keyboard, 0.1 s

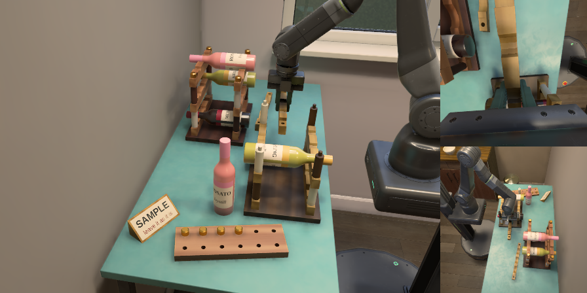R 212 589 1125, 0 100 1, 99 0 -14, 22. Base. Camera 757, 1 55 83, 100 -1 0

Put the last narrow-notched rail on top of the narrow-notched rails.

> d3 r12 s21 x22
